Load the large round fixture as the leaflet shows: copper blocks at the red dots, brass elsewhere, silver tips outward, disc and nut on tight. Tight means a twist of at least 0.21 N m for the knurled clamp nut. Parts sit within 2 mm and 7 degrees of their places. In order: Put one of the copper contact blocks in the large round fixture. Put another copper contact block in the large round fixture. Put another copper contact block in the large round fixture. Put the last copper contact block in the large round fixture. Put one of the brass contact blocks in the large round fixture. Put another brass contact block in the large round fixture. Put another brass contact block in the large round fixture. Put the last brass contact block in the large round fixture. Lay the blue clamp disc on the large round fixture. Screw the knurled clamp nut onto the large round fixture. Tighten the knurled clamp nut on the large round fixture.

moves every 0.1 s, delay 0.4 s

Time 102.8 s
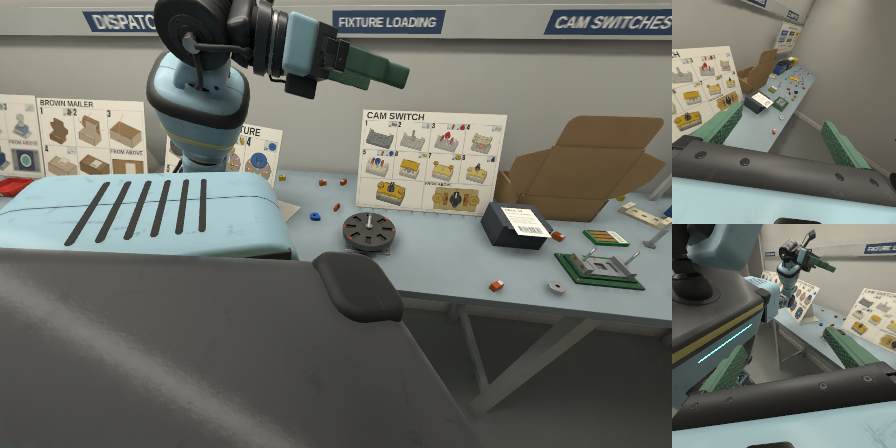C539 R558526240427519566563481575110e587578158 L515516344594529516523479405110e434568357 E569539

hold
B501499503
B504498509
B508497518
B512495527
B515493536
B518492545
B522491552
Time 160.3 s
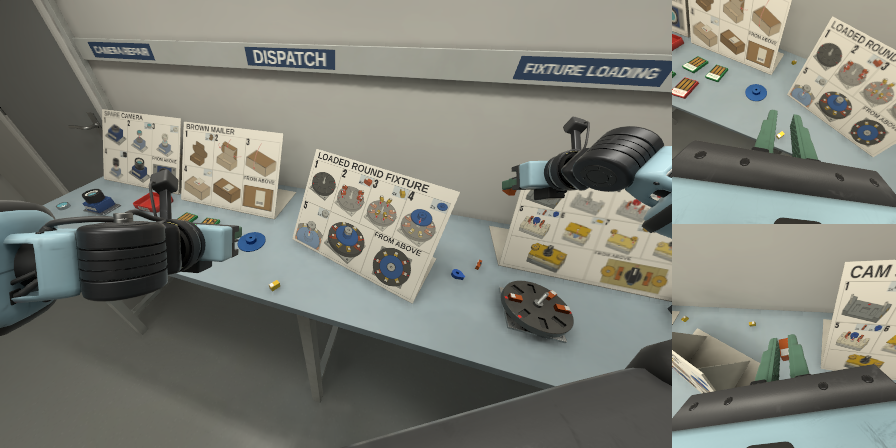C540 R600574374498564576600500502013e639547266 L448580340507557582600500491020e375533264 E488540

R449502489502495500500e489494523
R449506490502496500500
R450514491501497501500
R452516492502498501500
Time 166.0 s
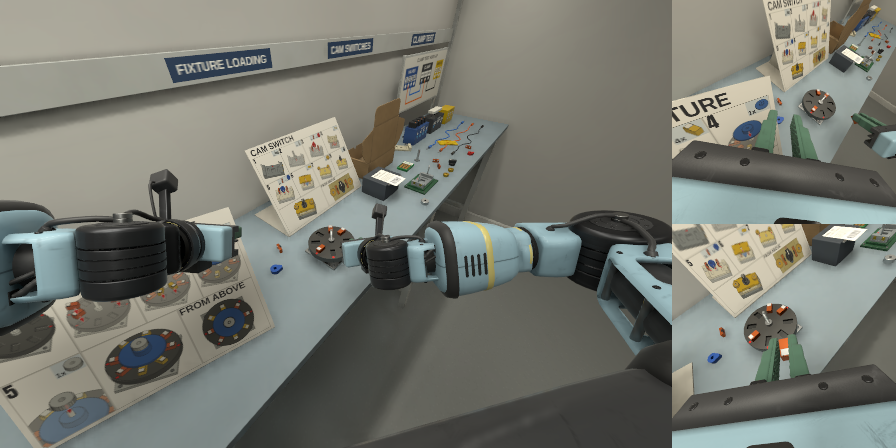C540 R511610366485555582598500518013e596564310 L448580339507557582600500492020e375533264 E488540

R483514512503504501500
R492508506
R498503501501501500500
hold
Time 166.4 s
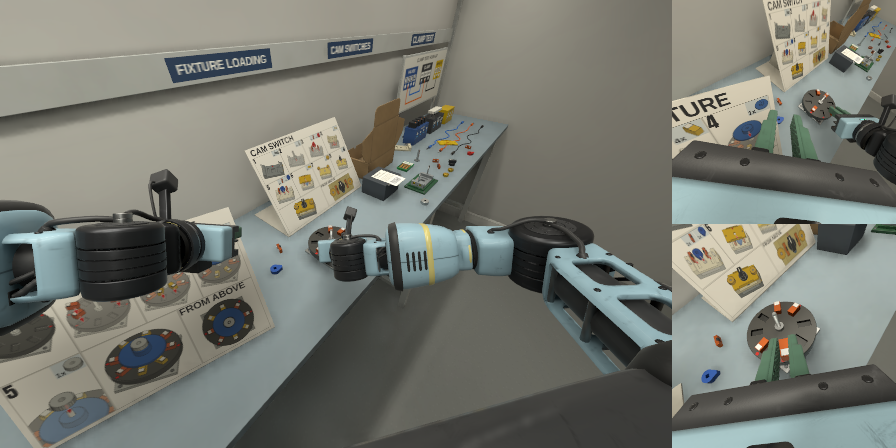C540 R500620376492557582599500510013e579570315 L448580339507557582600500492020e375533264 E488540

hold
R502504501501499500500
R504509503
R504510502
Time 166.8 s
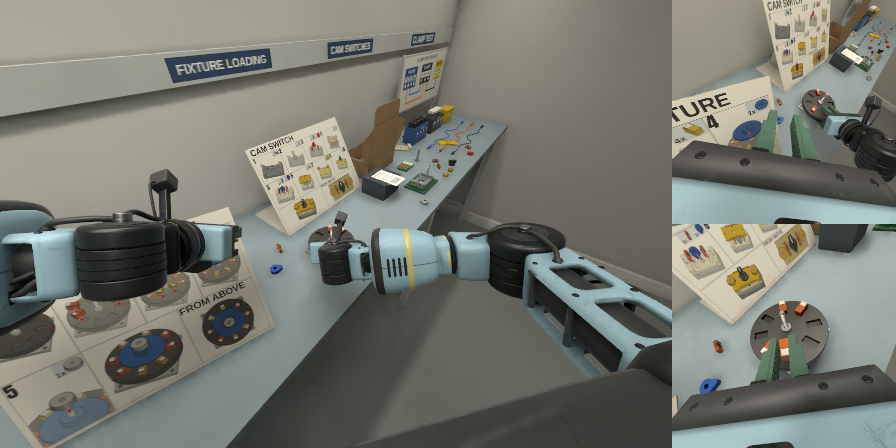C540 R496623379494555584600500507013e572574315 L448579339507557582600500491020e375533264 E488540

R502507501
R500506500
R499505500
R499505500
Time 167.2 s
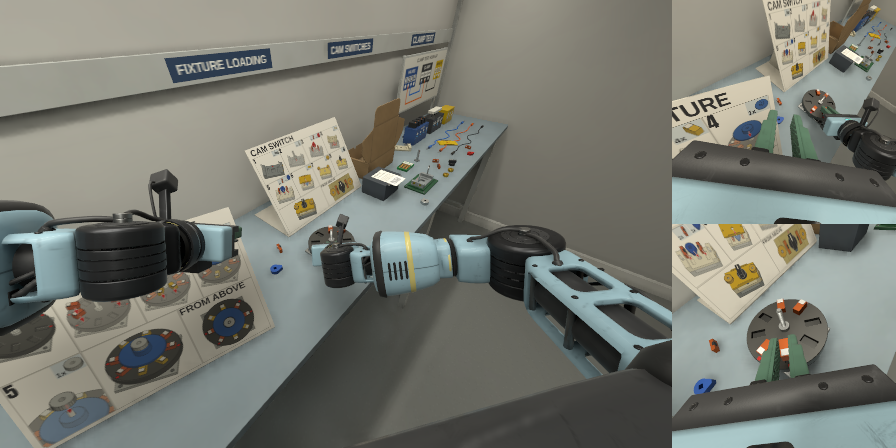C540 R498626380493554584600500508013e573575315 L448580339507557582600500491020e375533264 E488540

R500504500
R500503500
hold
hold
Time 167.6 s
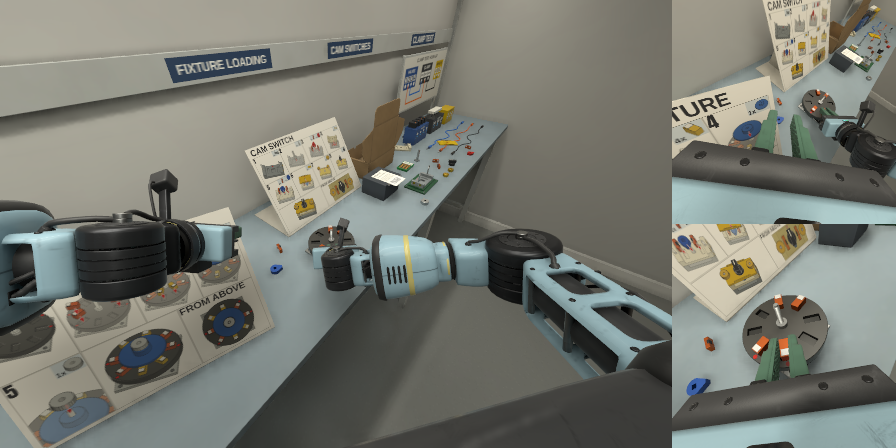C540 R498628380493554584600500508013e573576314 L448580339507557582600500491020e375533264 E488540

R500500500500500500510
R500500500500500500507
hold
hold
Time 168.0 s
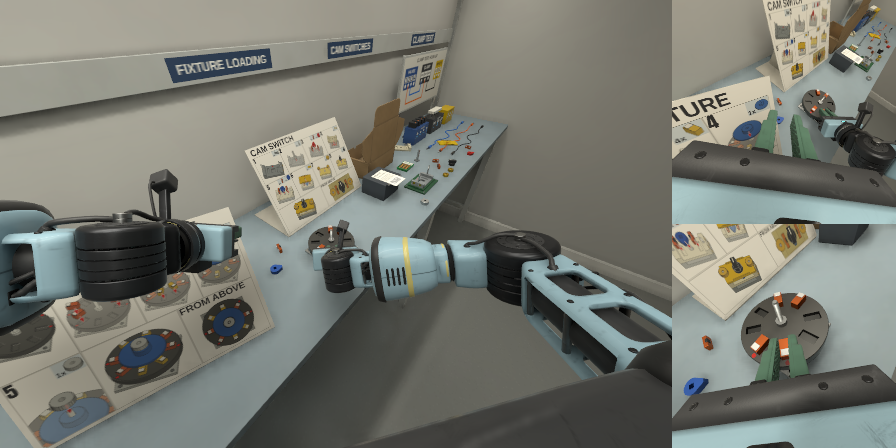C540 R498629380493554584600500508013e572577314 L448580339507557582600500491020e375533264 E488540

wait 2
R500493500 L498503497497495500524
R502486499 L496506493494490500500
R511483496499502500500e511488502 L495508491492487500500
R522485491498504500500e518488501 L494510489491485500500
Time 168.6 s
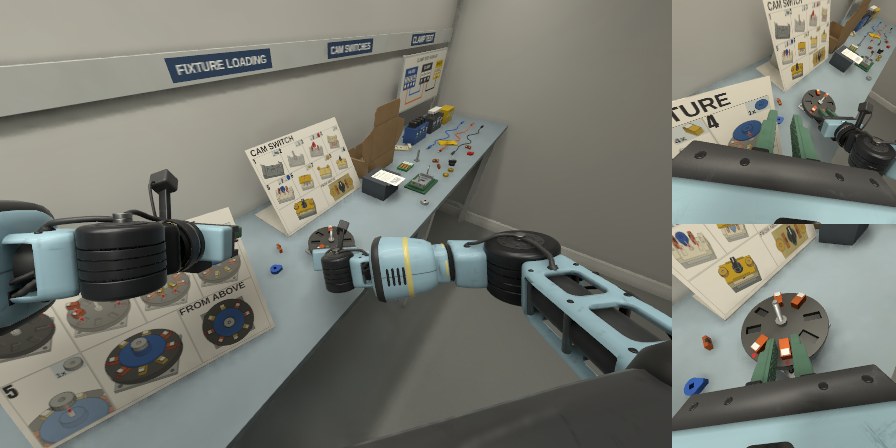C540 R498629380493554584600500508020e572577314 L448580339507557582600500491020e375533264 E488540

R532489486498505500500 L494509488491484499500
R540493482499506500500 L494509488491484498500
R542496478499506500500 L493508488492484498500
R540499477499507499500 L493508488492483498500
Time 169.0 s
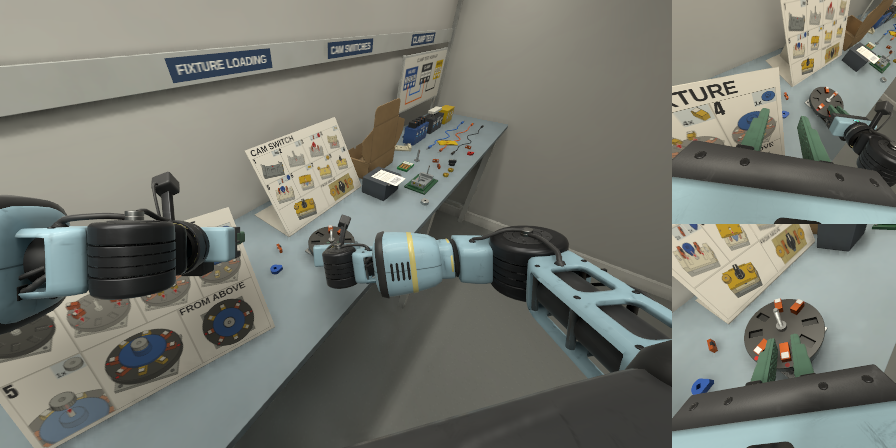C540 R500624379494554584600500507020e575574315 L447582337497563578600499504044e378531267 E488540

R533499481499507499500 L492507488492483497500
R525499486499506500500 L492507488492483497500
R514499492 L491506488493483496500
L491505488494483496500
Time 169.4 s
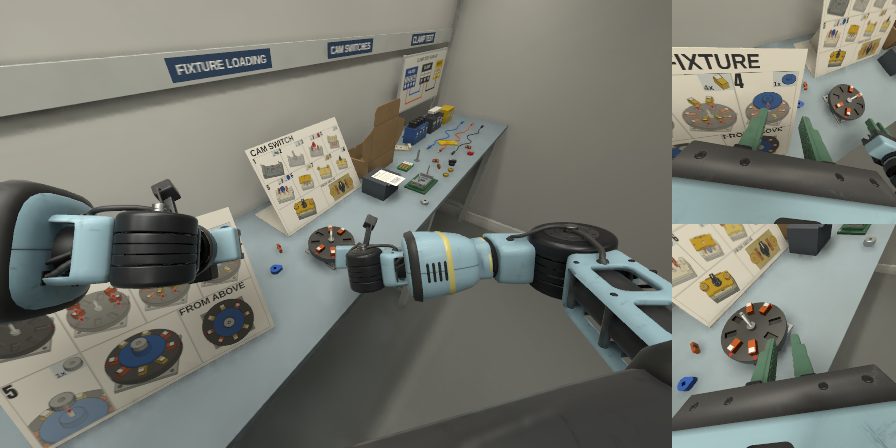C540 R516621371501556583600500499020e589571312 L444586331482573566596499528044e382531271 E488540

L490503488494483496500
L490502489494483495500
L489500490495483495500e497498497
L489498491496483495500
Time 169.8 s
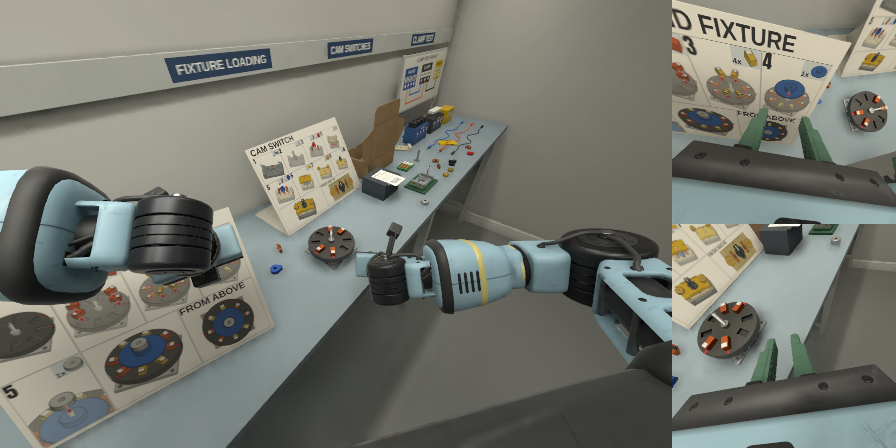C540 R527620364507557582600500491020e597571308 L440589326470581551585499552044e385531274 E488540

L489497492496483495500
L489497493496483494500
L489495494497483494500
L489494495497483494500
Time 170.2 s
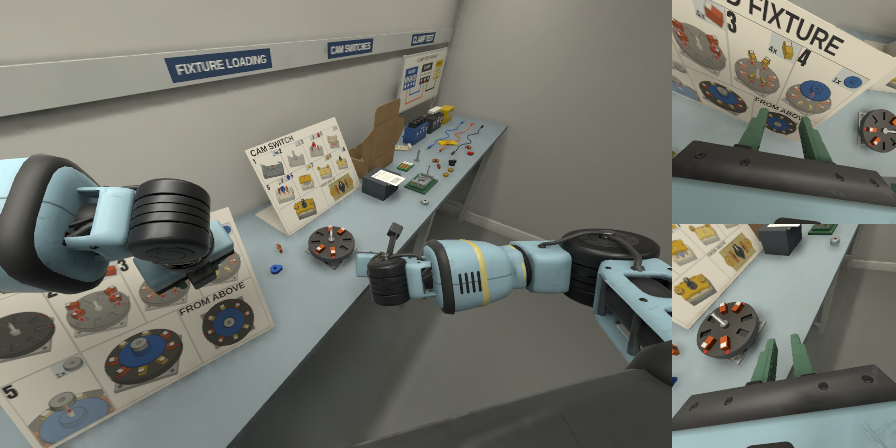C540 R527620364508557582600500491020e597571308 L436590321465587535569498573044e384532273 E488540

L489494496498483494500
L489495496498483494500
L489494496499483494500
L489494497499483495500
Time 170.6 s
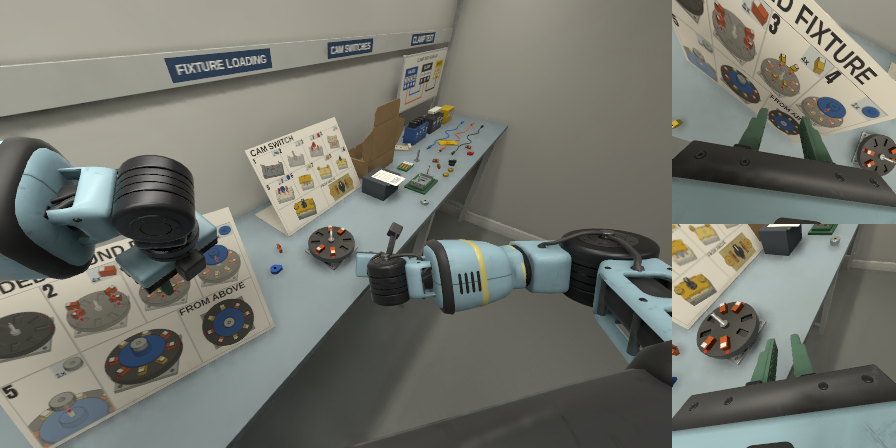C540 R527620364508557582600500491020e597571308 L431588317466592521547498588044e382532271 E488540

L489494497499483495500
L489494497500482494500e492497490
L488494498501482494500
L488493498501483495500
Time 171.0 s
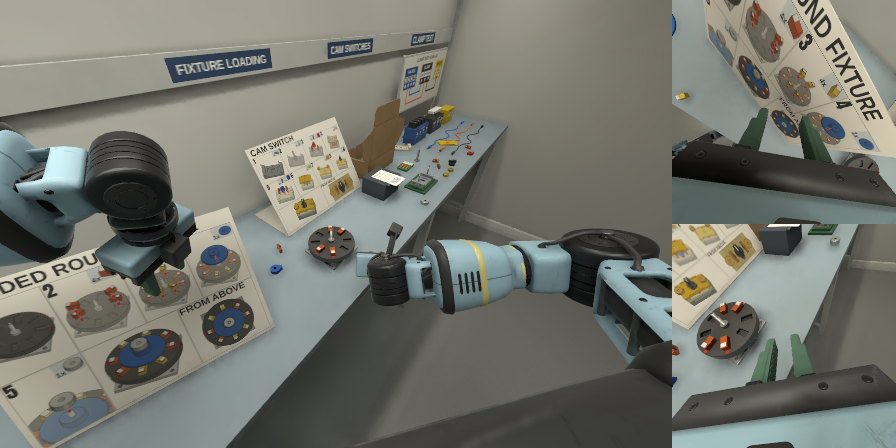C540 R527620364508557582600500491020e597571308 L426585316471595510522497597044e378533268 E488540

L489493498501483495500
L489493498501482495500
L487494499501482495500
L487494499502483495500
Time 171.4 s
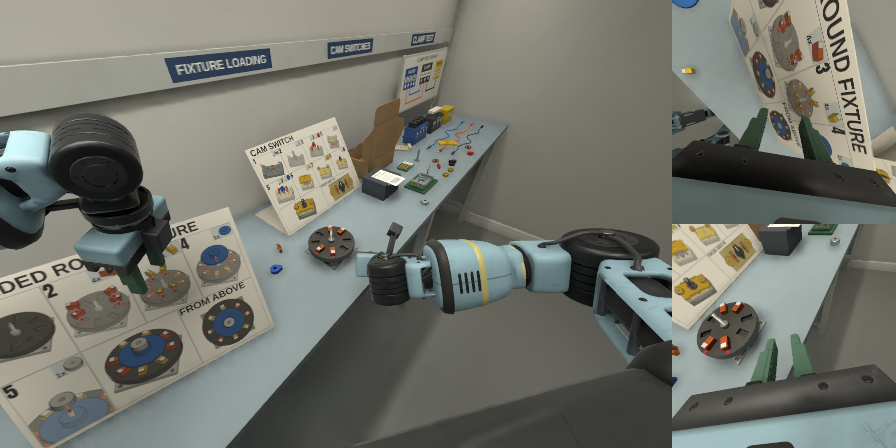C540 R527620364508557582600500491020e597571308 L421583315477597502495497600044e375532264 E488540

L487494499502483496500
L487494499502482496500
L486494499503482496500
L485494499503483496500
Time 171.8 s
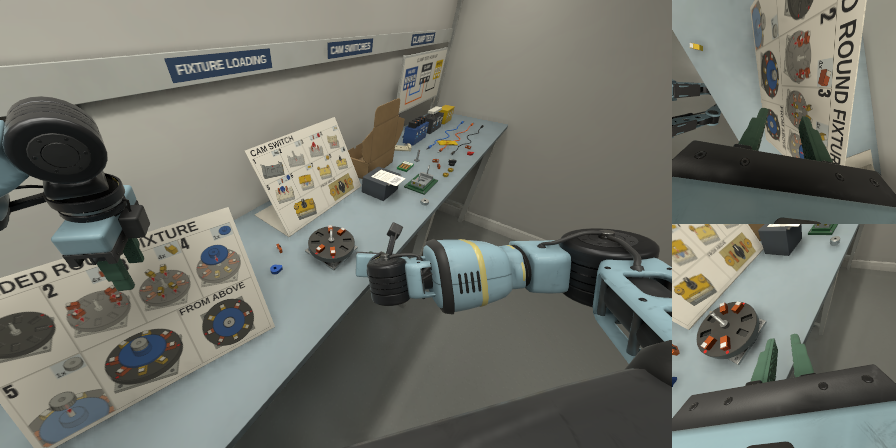C540 R527620364508557582600500491020e596571308 L416580314485599498468497595044e371533259 E488540

L485494499503483497500e492497485
L484494499503482497500
L484494499504482497500
L483495499504482498500
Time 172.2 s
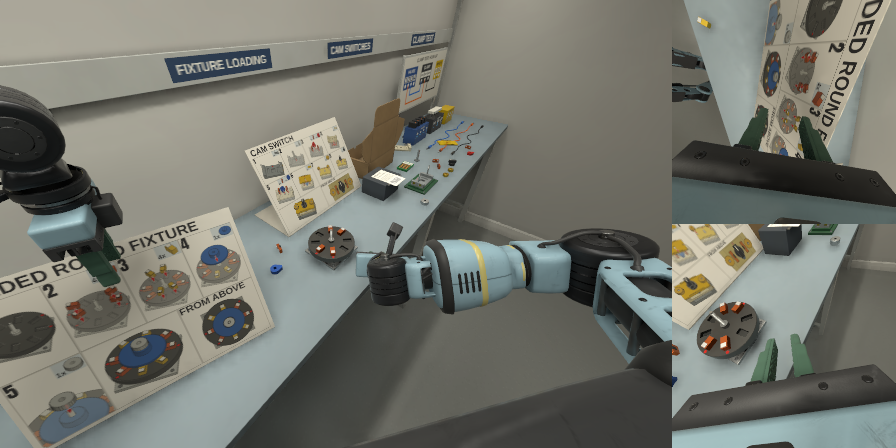C540 R527620364508557582600500491020e596571308 L410577313492600499443496582044e367533254 E488540

L482494499503482498500
L482494499503482498500
L481495499504482498500
L480495499504483499500
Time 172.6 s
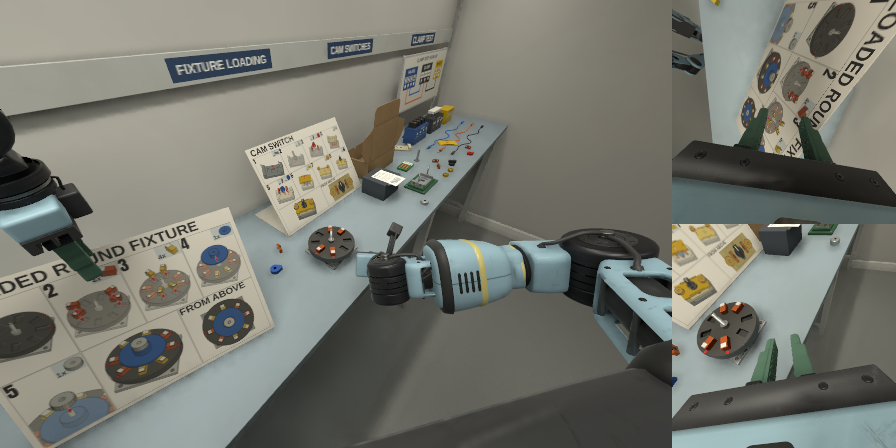C540 R527620364508557582600500491020e596571308 L403575313496600502423496564044e364533248 E488540

L479495498504483499500
L477495498504482499500
L476496498503482500500
L475496498503482500500
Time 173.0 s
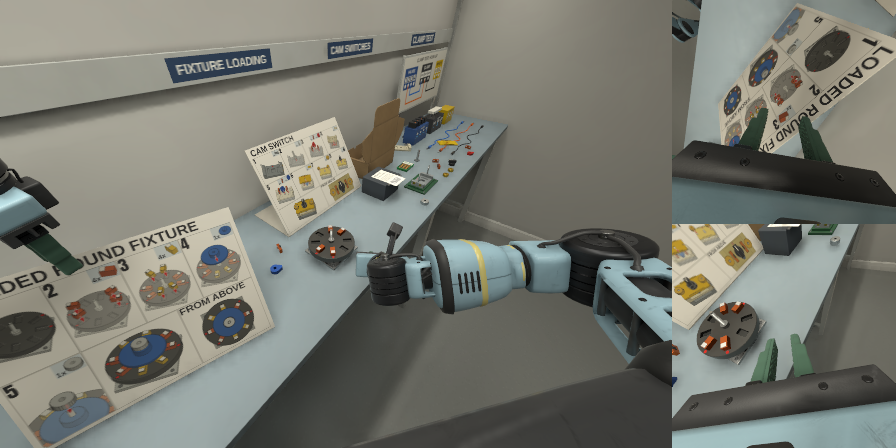C540 R527621364508557582600500491020e596571308 L394572312498600507408495539044e361534242 E488540

L473495498503482500500
L472495497503482500500e497498488
L470495496503482501500
L467496496503482501500
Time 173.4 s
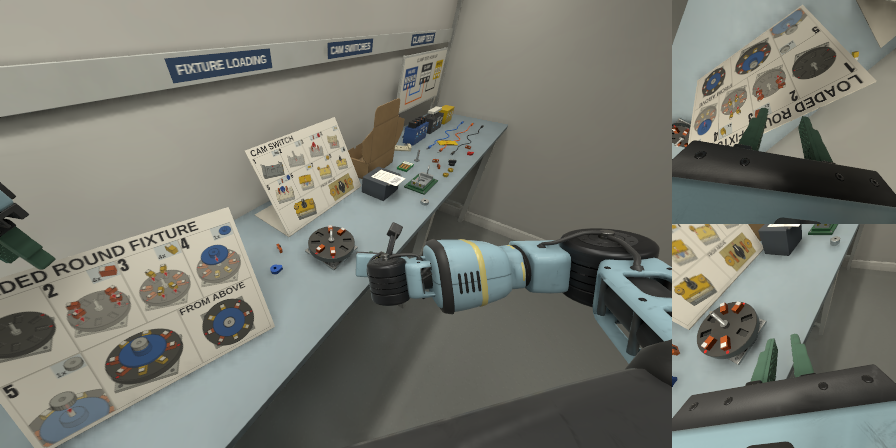C540 R527620364508557582600500491020e597571308 L384570311496599511401495513044e359535237 E488540

L463496496503482501500
L460497495503482501500
L455497494503482502500
L452498493502484502500
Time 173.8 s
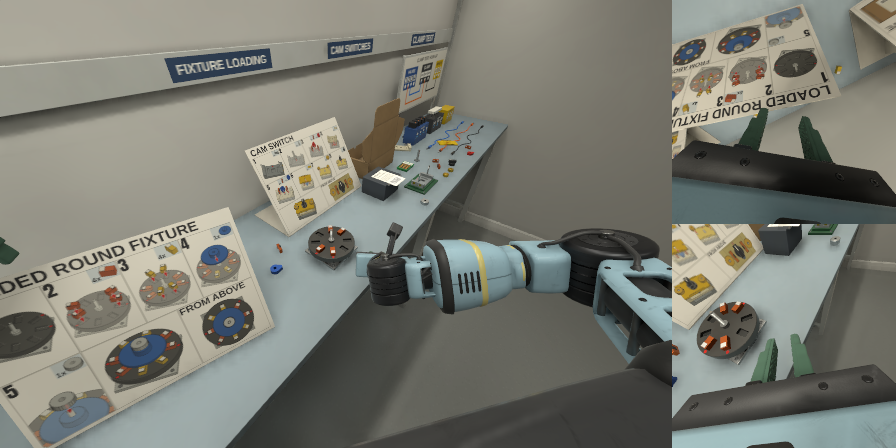C540 R527620364508557582600500491020e597571308 L372568310492599514401494484044e357535231 E488540

L458501494501487501500
L469503496501491501500
L484502498
hold
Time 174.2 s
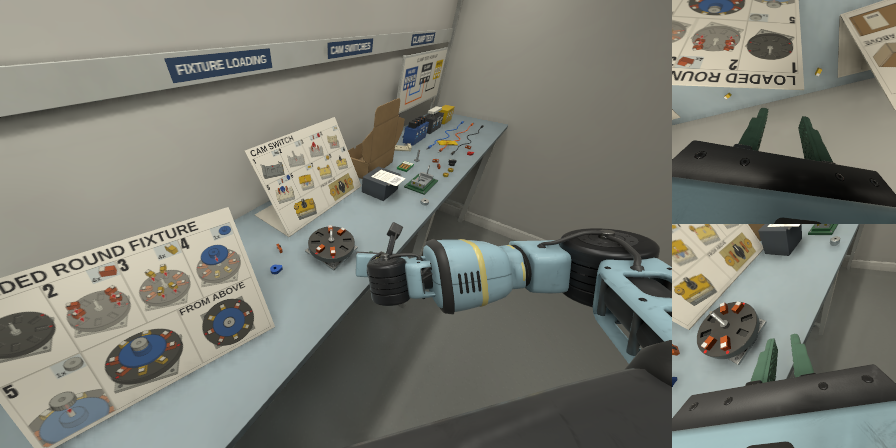C540 R527620364508557582600500491020e597571308 L354567308486598515410494458044e356537227 E488540

L500500500
hold
hold
hold
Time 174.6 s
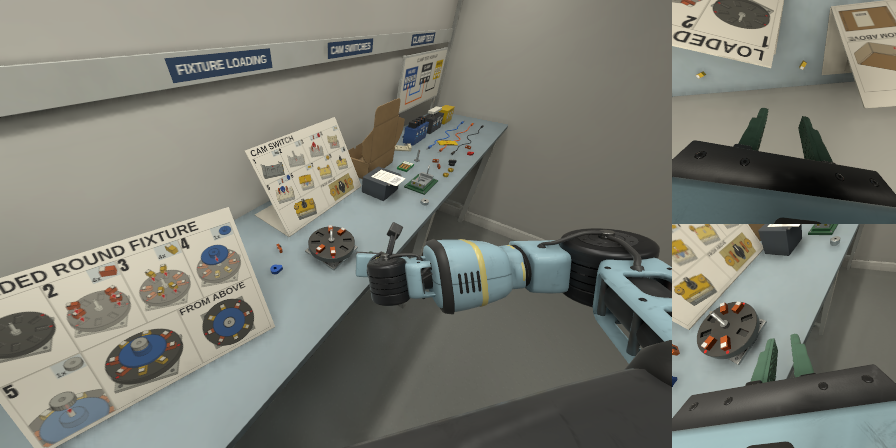C540 R527620364508557582600500491020e597571308 L340567305483598515417494445044e356538225 E488540

hold
R499500501 L500500501
hold
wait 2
L498514501e499501498
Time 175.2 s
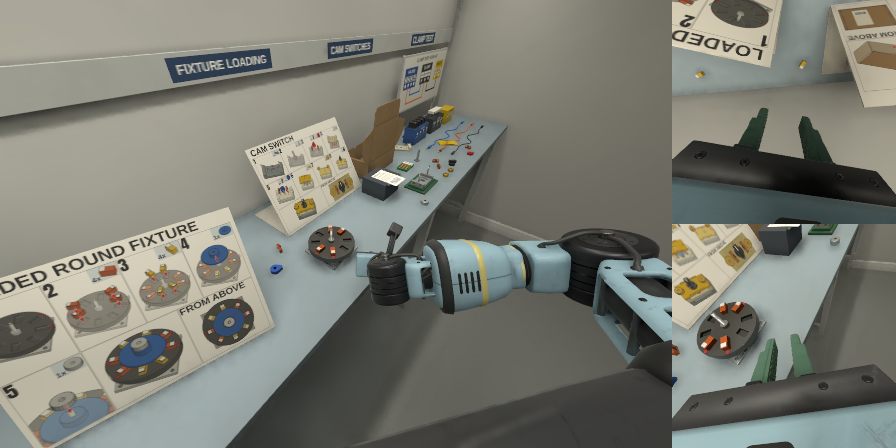C540 R527620364508557582600500491020e596571308 L340567306483597515416494445044e356538225 E488540

Re499498501 L494528502499500499500e499504497
L489535502498500498500
L485536503497500497500
L485542501495501497500
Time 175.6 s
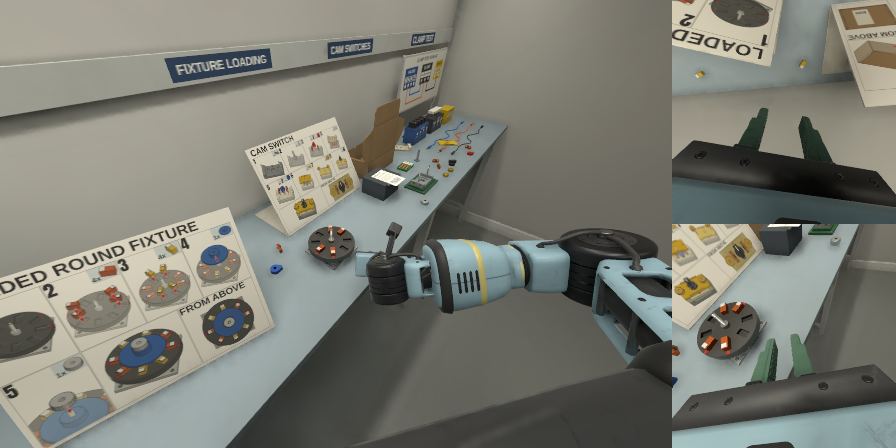C540 R526620364508557582600500491020e596571308 L340568306483597515416494446044e356538225 E488540

L486540499496502497500
L487540497496502498500
L488541495496502498500
L491541493497503498500
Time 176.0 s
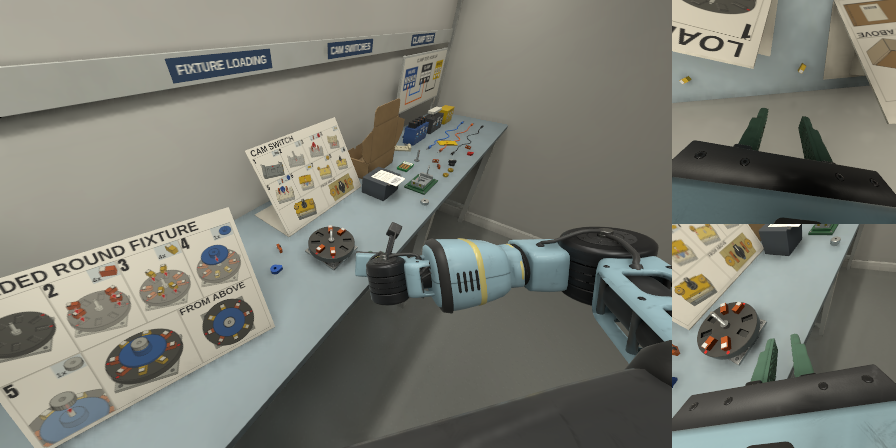C540 R527621364508557582600500491020e596570309 L335584307486599510416494446044e356541226 E488540

L492541492497504499500e500507501
L493541490497504499500
L494540490497504499500
L494541490498504500500
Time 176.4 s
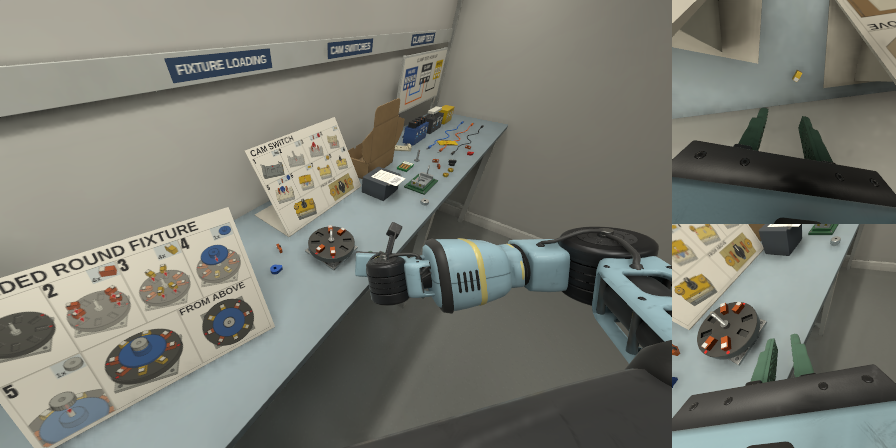C540 R527620364508557582600500491020e596570309 L329602305490599504414494449044e356545229 E488540

L495540491499504501500
L497532492499503501500
L499523495500502501500
L500512498
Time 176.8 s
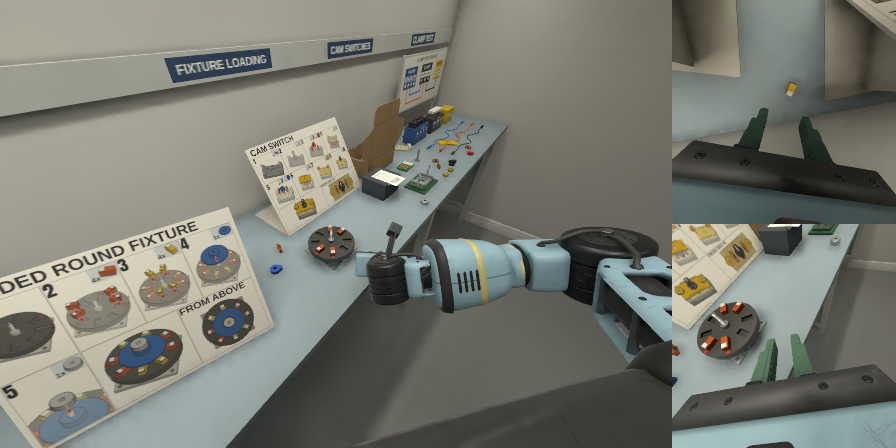C540 R527620364508557582600500491020e596570309 L326620300492600500411493455044e356549229 E488540

hold
hold
L499502498501502501487
L498506496502504501500
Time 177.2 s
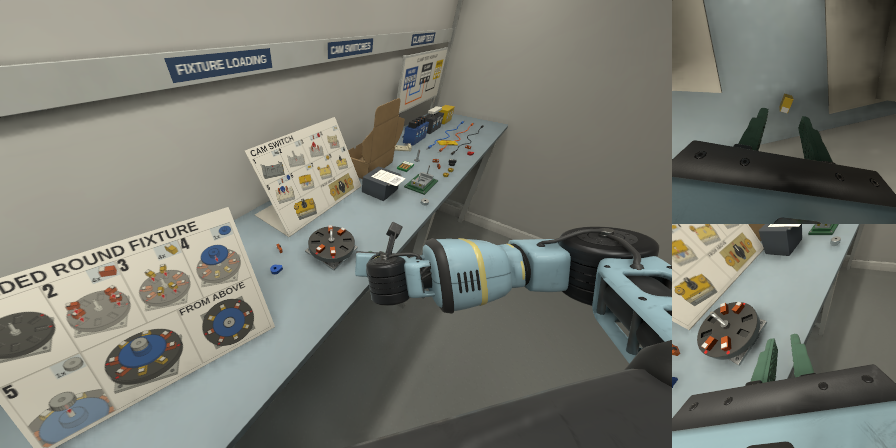C540 R527620364508557582600500491020e596570309 L325633297490600500409491459044e356554229 E488540

L498514495502504501500
L499519497
L500517498
L500512500
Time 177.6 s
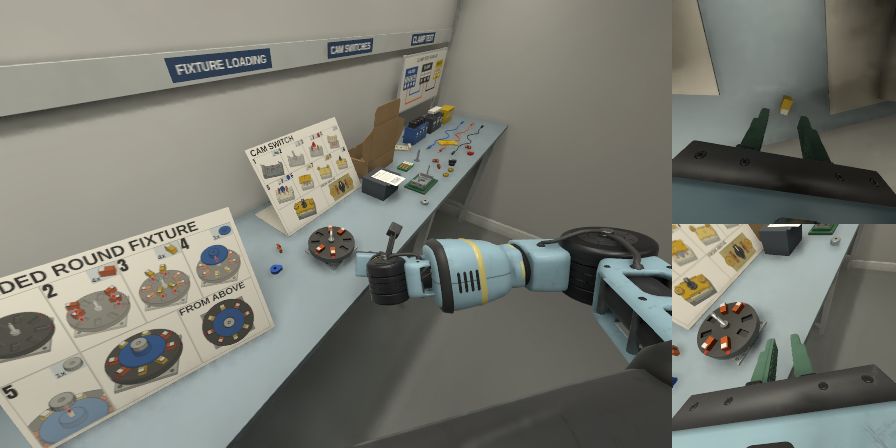C540 R527620364508557582600500491020e596570309 L324634297489599501409490461033e356554229 E488540

L500506500
hold
hold
L500500500500500500469
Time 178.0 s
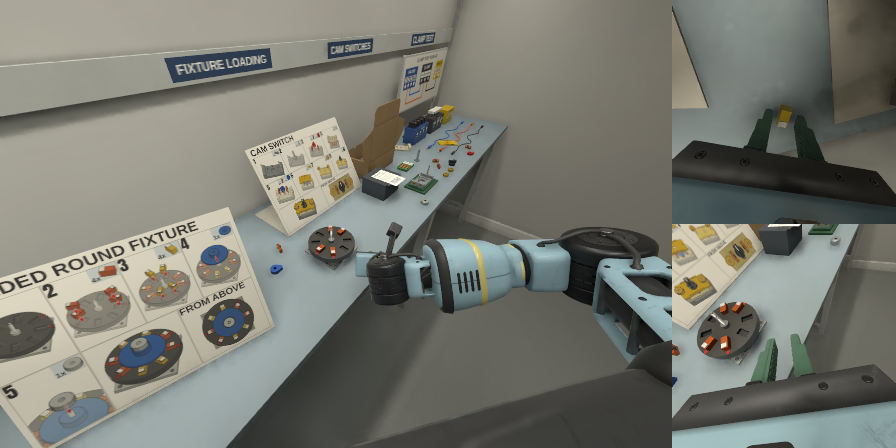C540 R527620364508557582600500491020e596571309 L324641295489599503408490463031e356556228 E488540

hold
hold
hold
hold
hold
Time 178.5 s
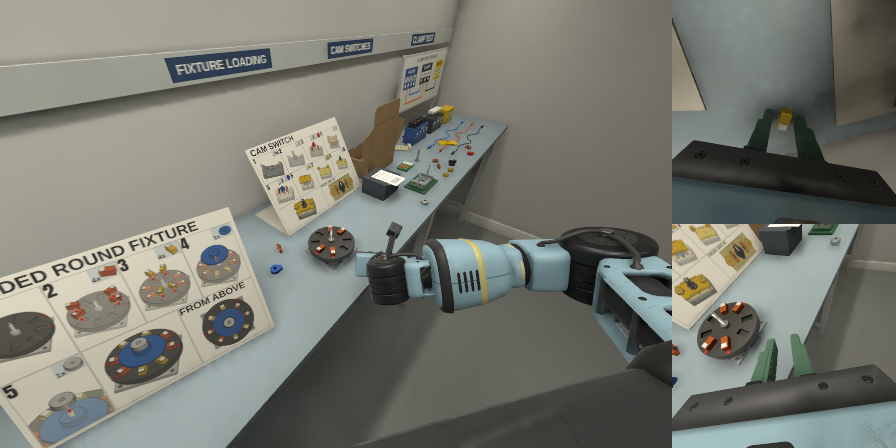C540 R527620364508557582600500491020e596570309 L324642296488599503408490463025e356557228 E488540

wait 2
L500487502499499499500
L500473504498498498500e499489505
L501463507498496498500
L503459509499495498500
L504458510500495499500
